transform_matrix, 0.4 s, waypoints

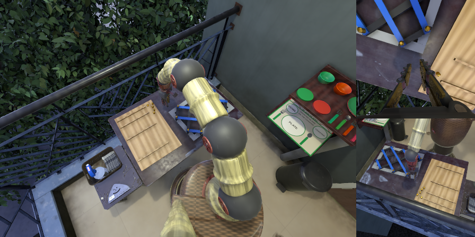R 618 344 713, 0 -1 -100, -90 43 0, 25. Base. Camera 40 202 1682, 42 4 -90, 10 -99 0
matrix: -0.426 -0.904 0.003 0.618 -0.904 0.426 -0.005 0.344 0.004 -0.005 -1.000 0.713; gripper: 0.025
base: 0.000 0.000 0.000

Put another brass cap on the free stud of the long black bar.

matrix: -0.621 -0.784 0.001 0.564 -0.784 0.621 0.001 0.436 -0.002 0.000 -1.000 0.705
